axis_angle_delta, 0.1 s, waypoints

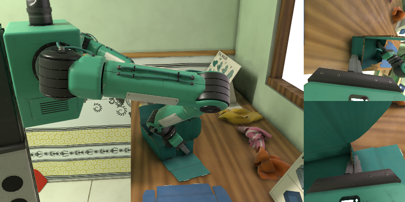R 547 -100 25, 61 -4 -79, -7 -100 0, 2. L 518 190 111, 13 -58 -81, -13 -81 57, 0. Base. Camera 16 -983 674, 36 85 -38, 92 -40 -1

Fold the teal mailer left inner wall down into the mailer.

right position: 0.0 0.0 -0.1; rotation: -0.97 -0.22 -0.09 0.3; gripper: 0.0
left position: 0.1 -3.0 0.8; rotation: 0.02 -0.01 -1.00 1.2
base: 0.0 0.0 -0.1
